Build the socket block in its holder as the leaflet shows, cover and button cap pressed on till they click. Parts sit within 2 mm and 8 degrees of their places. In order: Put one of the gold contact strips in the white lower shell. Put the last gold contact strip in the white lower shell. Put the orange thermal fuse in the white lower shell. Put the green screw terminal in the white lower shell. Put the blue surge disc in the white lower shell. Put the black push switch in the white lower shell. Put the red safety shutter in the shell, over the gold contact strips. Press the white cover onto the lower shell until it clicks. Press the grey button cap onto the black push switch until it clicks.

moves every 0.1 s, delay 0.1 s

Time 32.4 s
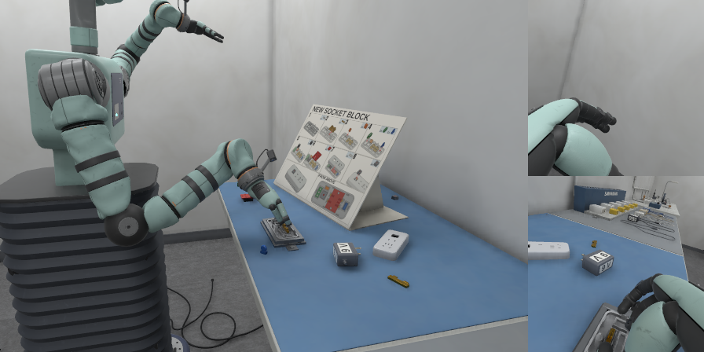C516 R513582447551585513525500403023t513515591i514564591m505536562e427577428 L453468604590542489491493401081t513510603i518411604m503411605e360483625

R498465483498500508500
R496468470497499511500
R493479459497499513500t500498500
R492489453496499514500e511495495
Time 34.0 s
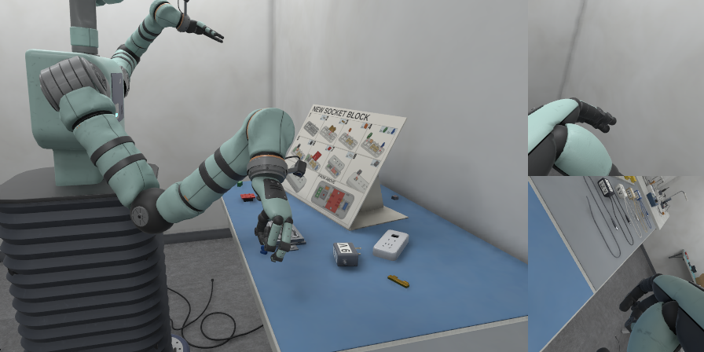C516 R502567374473596491532500405030t513510591i513569591m505537562e446564415 L453468604590542489491493401081t513510603i518411604m503411605e360483625

R492501451495498513500e493480459
R492504452495498513500e492478462
R493507453495499512500e493476465
R493509456495499510500
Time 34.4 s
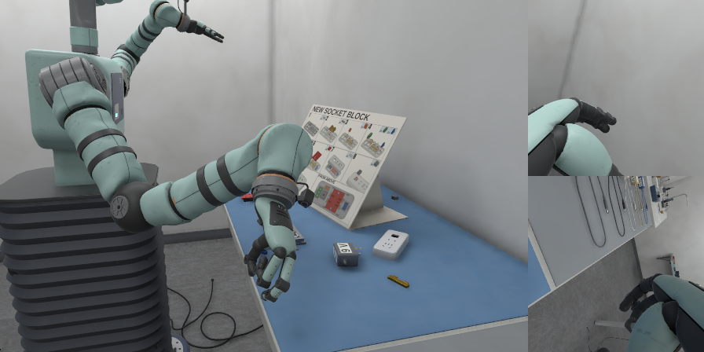C516 R499568352453587484534501406030t513510591i513569591m505537562e444555398 L453468604590542489491493401081t513510603i518411604m503411605e360483625

R493509463496498508500
R495506475498499505500
R497502490
hold
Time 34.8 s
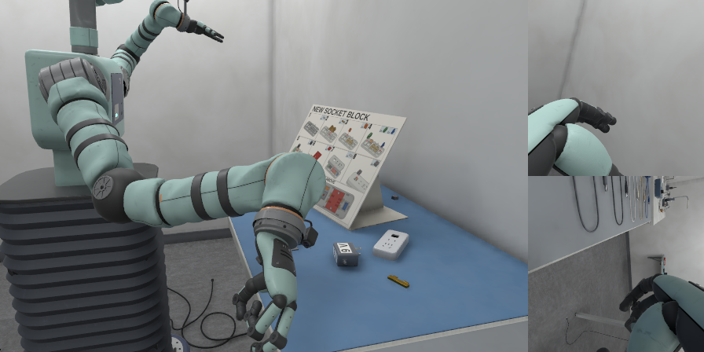C516 R497572336442579479535501406030t513510591i513569591m505537562e444546388 L453468604590542489491493401081t513510603i518411604m503411605e360483625

hold
hold
R499499500
B501500501
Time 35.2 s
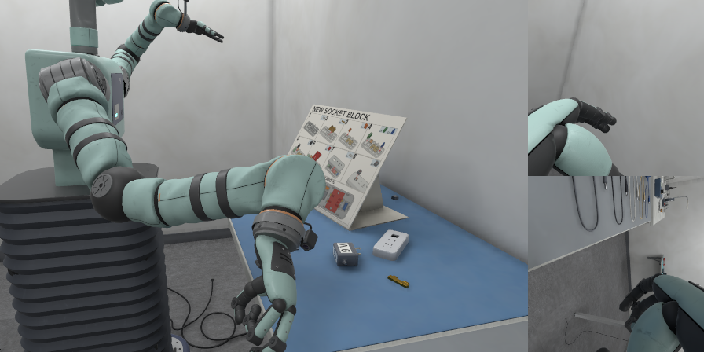C516 R497572335442579479535500406030t513510591i513569591m505537562e443546388 L453468604590542489491493401081t513510603i518411604m503411605e360483625

B508503510
B521508526
B534512543
B543516554
